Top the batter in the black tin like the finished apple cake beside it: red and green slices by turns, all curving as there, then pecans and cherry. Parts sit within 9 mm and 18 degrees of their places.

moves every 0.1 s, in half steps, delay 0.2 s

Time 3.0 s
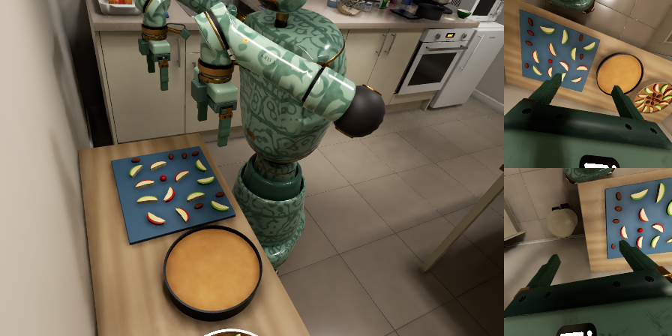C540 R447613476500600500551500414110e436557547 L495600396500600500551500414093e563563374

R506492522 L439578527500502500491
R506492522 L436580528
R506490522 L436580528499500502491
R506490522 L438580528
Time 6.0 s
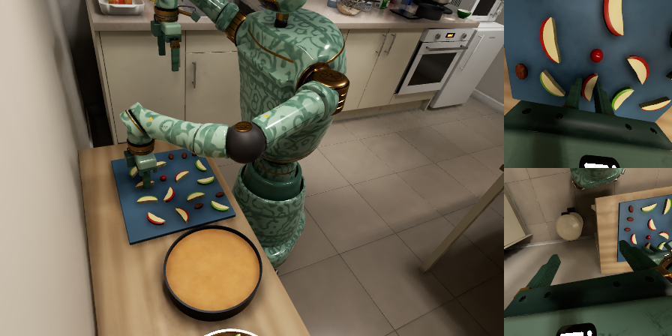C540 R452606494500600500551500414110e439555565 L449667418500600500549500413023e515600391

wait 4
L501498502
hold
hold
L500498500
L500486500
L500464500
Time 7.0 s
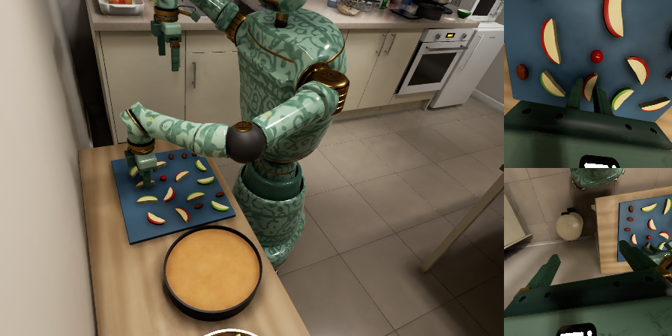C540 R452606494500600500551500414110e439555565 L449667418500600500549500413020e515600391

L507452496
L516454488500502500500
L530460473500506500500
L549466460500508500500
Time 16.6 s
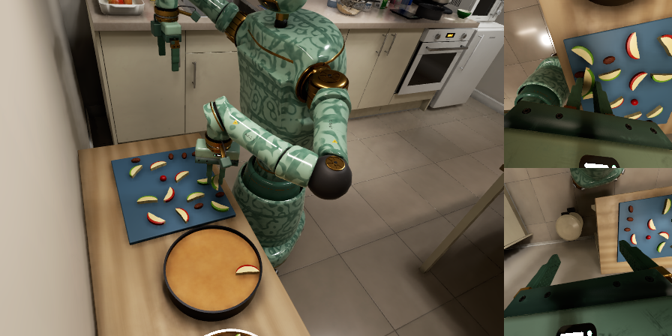C540 R452606494500600500551500414110e439555565 L501652408500600501400500500020e562600369

L544500408500550500500
L544498408498550499500
L544500408498550499500
L544504408500550500500
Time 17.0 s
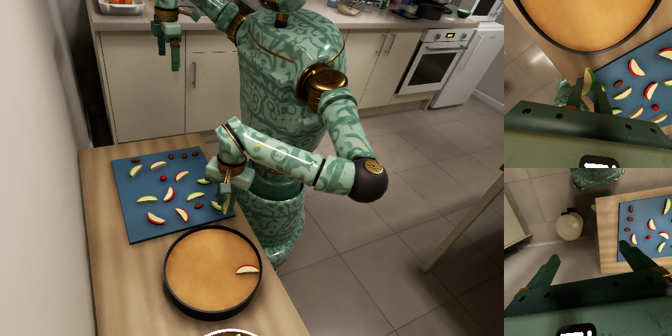C540 R452606494500600500551500414110e439555565 L510652388500600501407499537020e581599370

L541508414500546500500
L535512427498538499500
L525516447498528499500
L518518466500518500500
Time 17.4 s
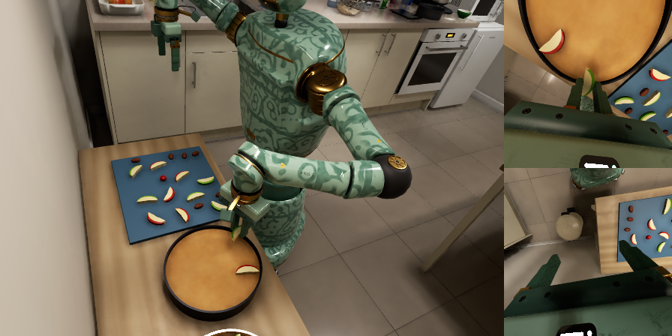C540 R452606494500600500551500414110e439555565 L519653368500600501426499567020e592597372

L509514484
L503508497
hold
L499500502498500499500
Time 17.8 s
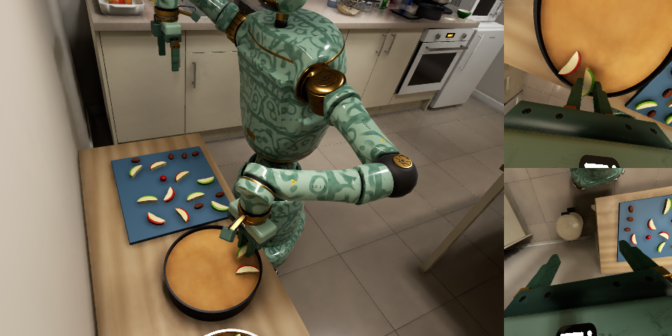C540 R452606494500600500551500414110e439555565 L523657360500600501436499577020e594597373

hold
hold
L499508502
L501516502
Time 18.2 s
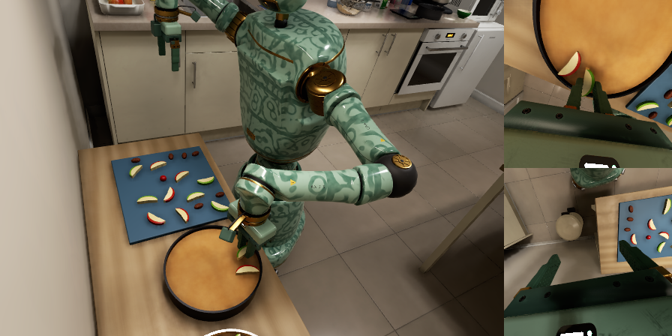C540 R452606494500600500551500414110e439555565 L523657360500600500436500577020e594597373

L501516502
L500514500
L500508500
L499504502499500502505
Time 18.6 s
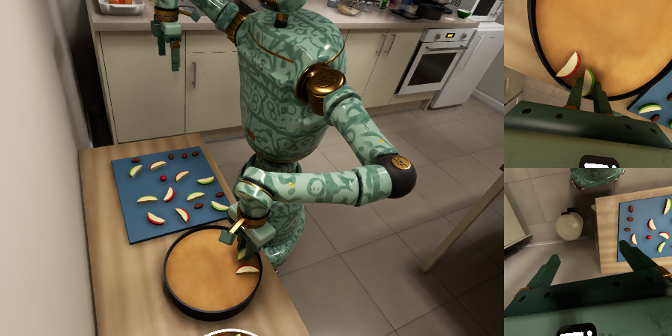C540 R452606494500600500551500414110e439555565 L523660360500600500436500577020e594597373

hold
L502500501
hold
hold
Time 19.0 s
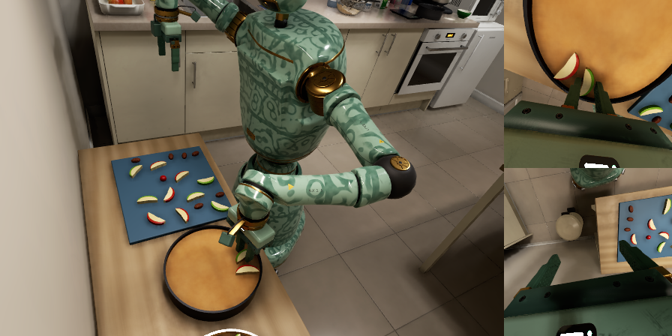C540 R452606494500600500551500414110e439555565 L523661360500600500436500577025e594598373

hold
L500480500
L499462502
L491464510
L481478522501498498507
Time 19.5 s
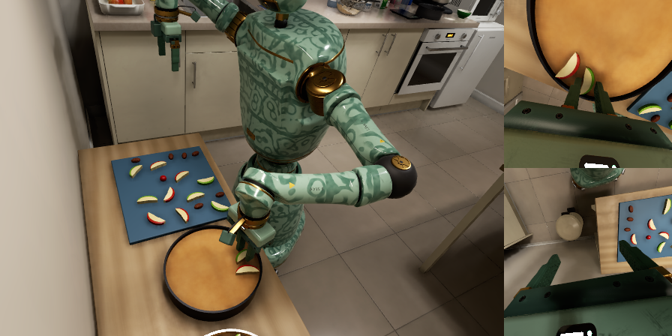C540 R452606494500600500551500414110e439555565 L523659360499600500436500577025e594597373

L464484540
L449486558
L439490570500498500500
L433492577
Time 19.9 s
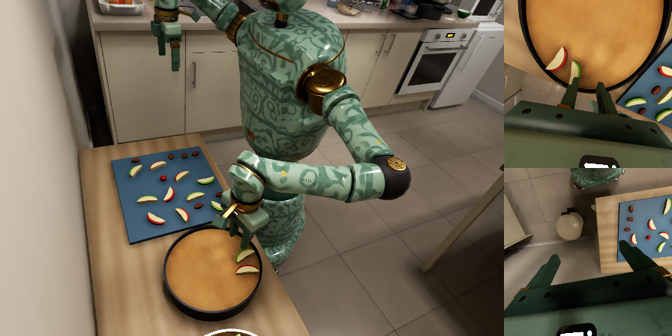C540 R452606494500600500551500414110e439555565 L517654367500600500436500576032e591598372

L430496580
L428498580
L431498578500498500500
L431498578
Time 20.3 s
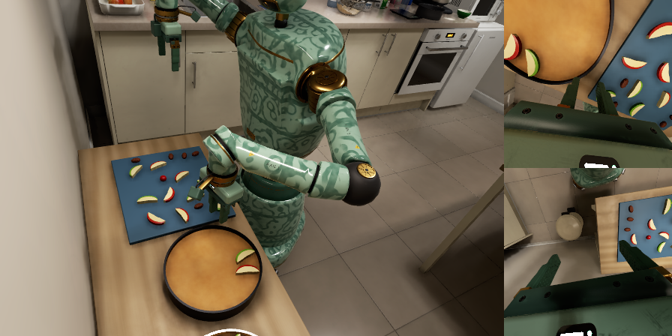C540 R452606494500600500551500414110e439555565 L502652383500600500435500576032e576602369

L431498578
L430500580
L431500578501498502500
L428498580
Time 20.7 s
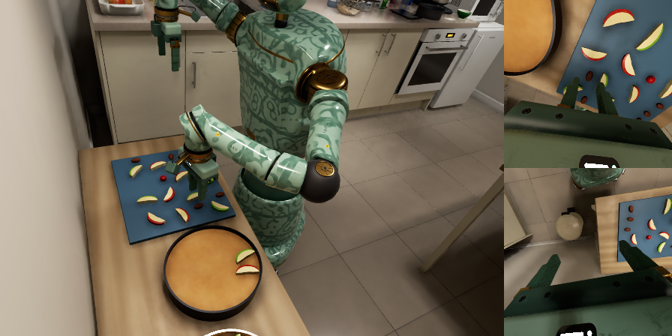C540 R452606494500600500551500414110e439555565 L487652400501600500434501575032e555605371

L431498578499498502500
L431500578
L431504578
L431508578502498501500
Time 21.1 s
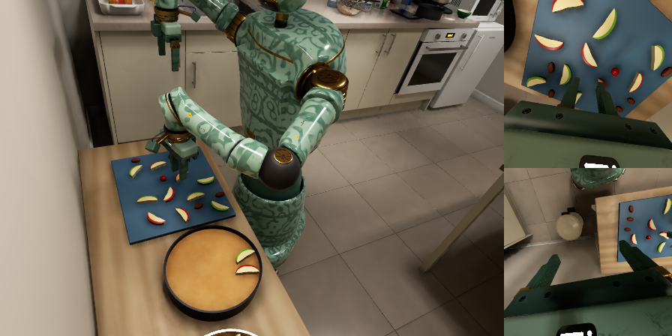C540 R452606494500600500551500414110e439555565 L472652418501600500433501574032e535605378

L436516574
L443522563499498502500
L459530545
L475532528
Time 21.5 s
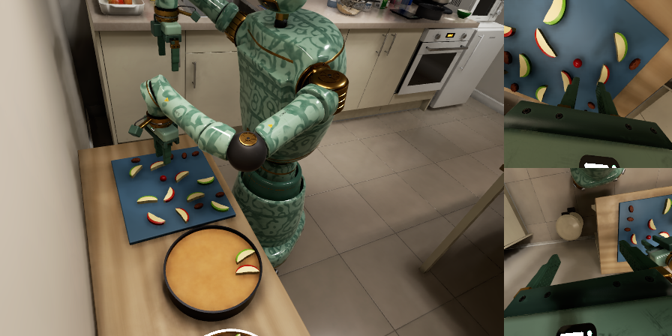C540 R451606494500600500551500414110e439555565 L457655435501600500432501574032e517606390

L490526514
L497514503
hold
hold
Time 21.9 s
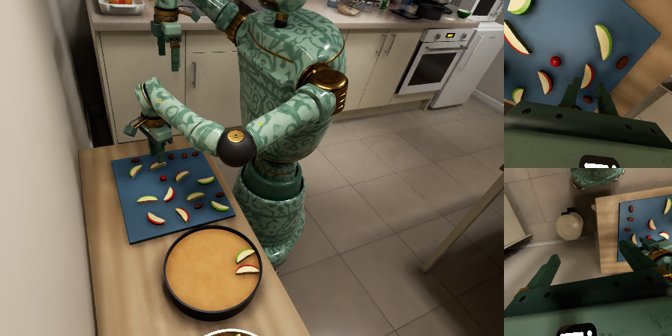C540 R451606494500600500551500414110e439555565 L453661440501600500432501573032e511610397

hold
L501514498
L501526498500500500497
L502528501
L502524501500500500497
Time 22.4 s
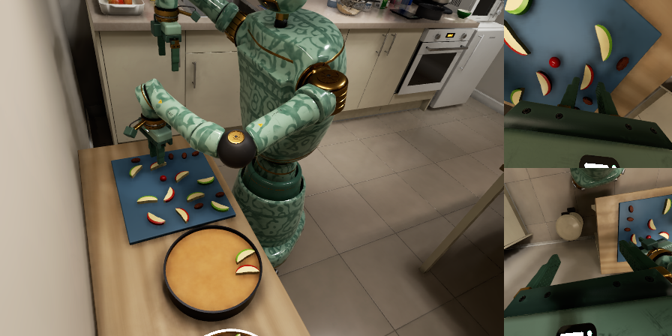C540 R452606494500600500551500414110e439555565 L452662440500600500432500573032e512611397

L502514501
L500506500499500502497
hold
L502500501500500500497
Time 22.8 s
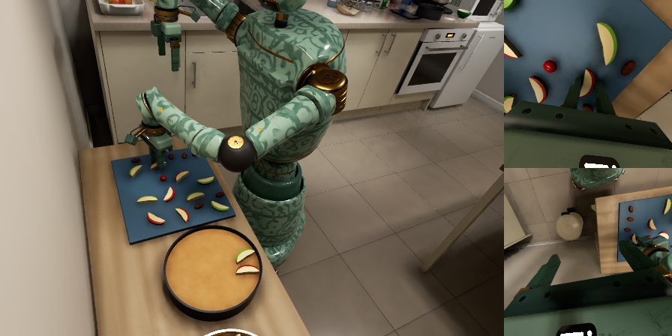C540 R452606494500600500551500414110e439555565 L453667440500600500432500573026e512614398

hold
L500498500500500500497
L500494500
L502476501
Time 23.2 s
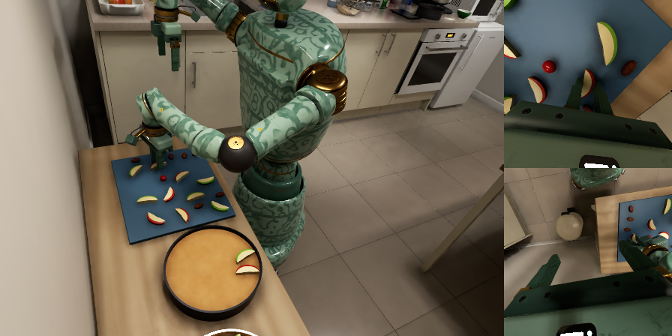C540 R452606494500600500551500414110e439555565 L453668440500600500432500573021e512615398

L502456499
L509452490500498500500
L520458479500494500500
L538464461500490500500
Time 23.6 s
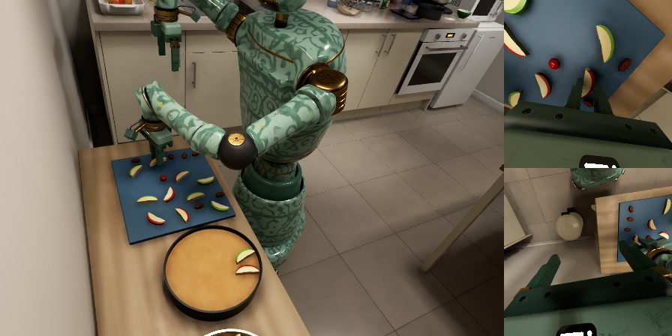C540 R452606494500600500551500414110e439555565 L453661439500600500432500573020e512611397

L553468444500488500500
L563474430501488498500
L571480424501486498500
L574488421500486500500
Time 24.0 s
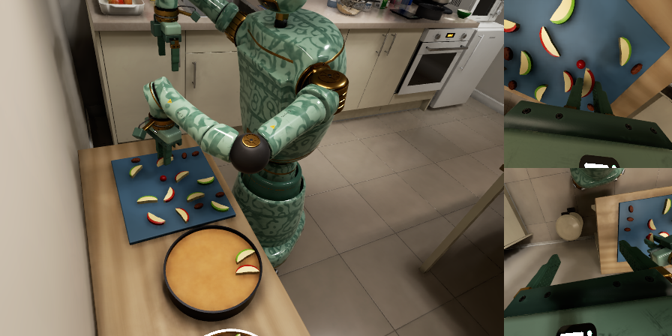C540 R452606494500600500551500414110e439555565 L462654429499600500427500568020e519605388

L574494419500486500500
L574498421501486498500
L574498419501486498500
L574500421501486498500
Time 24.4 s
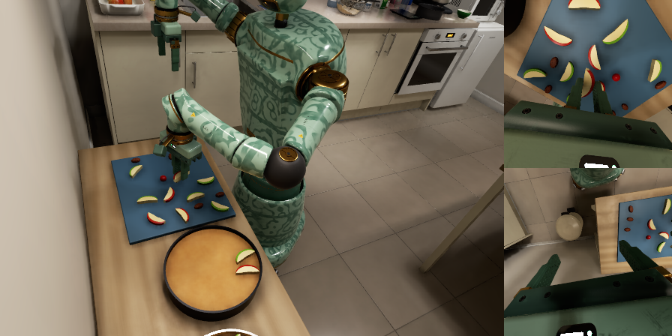C540 R452606494500600500551500414110e439555565 L477652412499600500420499560020e537603376

L574500419501486498500
L572500420500486500500
L572500420500486500500
L573502423499488498500
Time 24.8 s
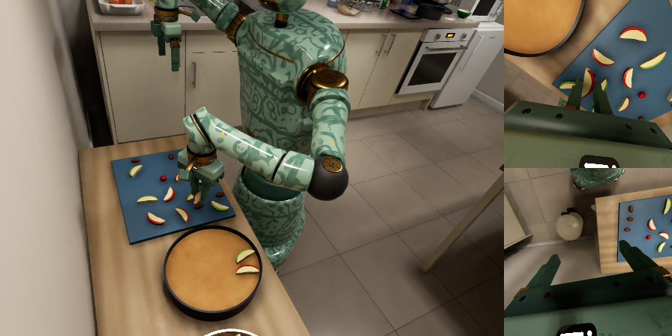C540 R452606494500600500551500414110e439555565 L492652394499600501414499551020e558601370

L571504424499488498500
L565508429500486500500
L559510436500486500500
L544516452498490499500
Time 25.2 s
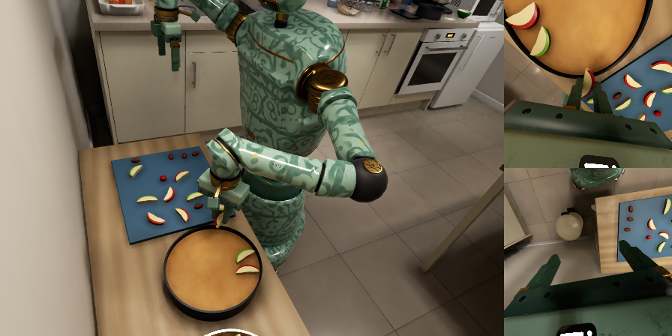C540 R452606494500600500551500414110e439555565 L507653377500600500409500542020e578599369

L527518470498492499500
L514514487
L505508497
hold
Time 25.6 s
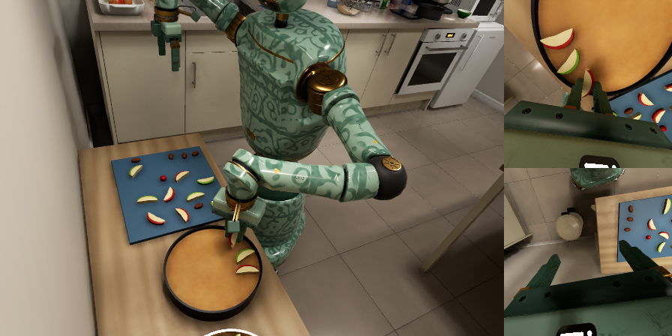C540 R452606494500600500551500414110e439555565 L516656368500600500406500535020e588598371

L500500500
hold
hold
L498508501
L498514501500498500500
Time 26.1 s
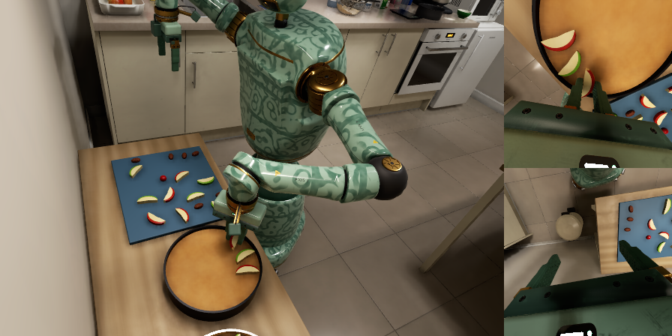C540 R452606494500600500551500414110e439555565 L516657368500600500406500535020e589598371

L498516499
L500514500
L502510501
L502504501500500500505
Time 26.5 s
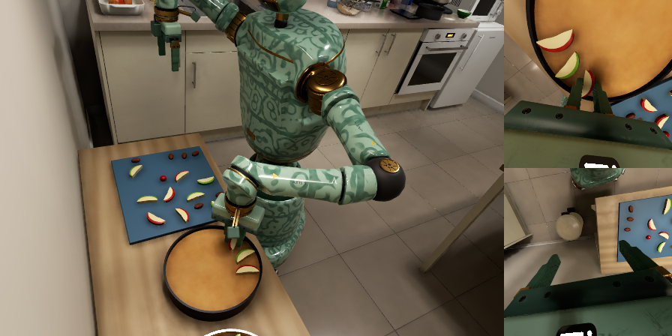C540 R452606494500600500551500414110e439555565 L515660368500600500406500535020e588599371

hold
L500500500
hold
hold
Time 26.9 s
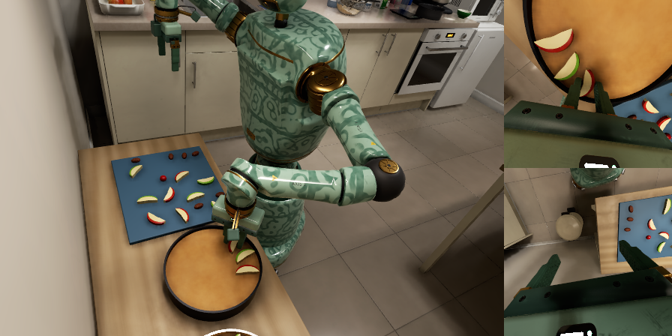C540 R452606494500600500551500414110e439555565 L515662368500600500406500535025e588599371

hold
L502478501
L499460502
L489464509
L476478520500500500507
L455484535501498498500
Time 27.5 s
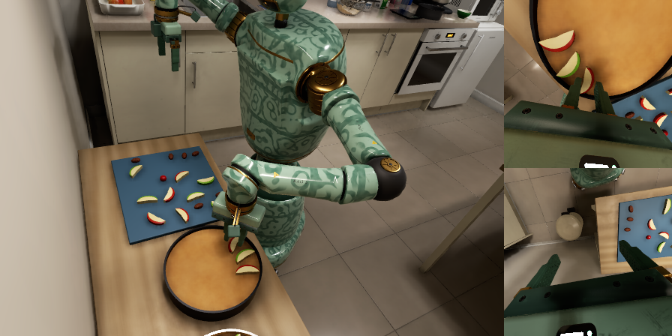C540 R452606494500600500551500414110e439555565 L515657368500600500406500534025e588598371

L436486551
L423490562500498500500
L415492568
L412496571500498500500
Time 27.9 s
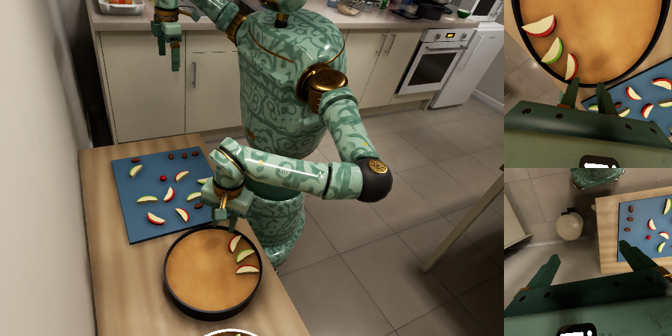C540 R452606494500600500551500414110e439555565 L506653375500600500406500534032e579600369

L412498571
L414498570499498502500
L414498570499498502500
L412498571
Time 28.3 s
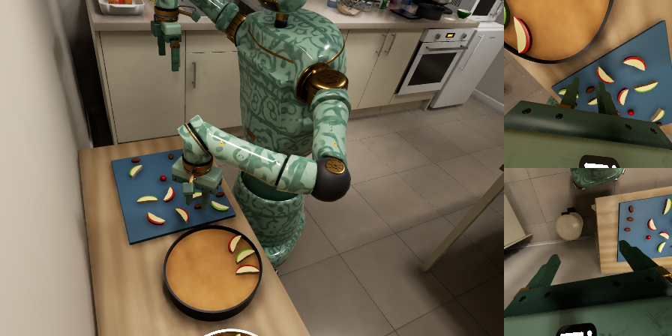C540 R452606494500600500551500414110e439555565 L488652390501600500405501532032e557602370

L410500570500498500500
L410498569
L412500569499498502500
L414502570
